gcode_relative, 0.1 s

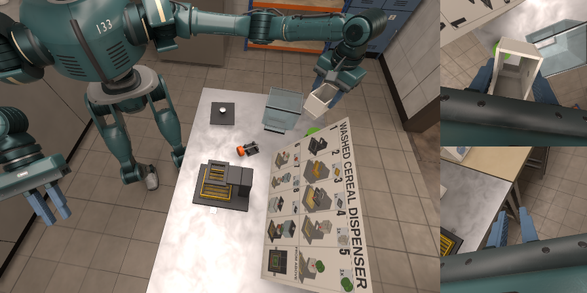R 530 -139 258, 74 7 -67, 9 -100 0, 20. L 445 594 252, 0 1 -100, -96 -28 0, 56. Base. Camera 746 146 708, -48 19 -86, 36 93 0

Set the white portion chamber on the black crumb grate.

T2 G91 G1 X4.7 Y-27.3 Z3.7 A0.0 B0.0 C3.3 S45.8
